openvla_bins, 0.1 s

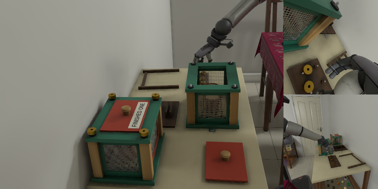R 276 -114 1486, 9 89 44, -98 15 -11, 33, tips 13 17 104, 20 63 105, 5 62 105, -8 34 55. Base. Camera 661, -9 -89 -44

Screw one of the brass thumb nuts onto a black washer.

128 133 130 128 128 128 113 128 128 128 128 128 128 128 128 128 128 128 128 128 128 128
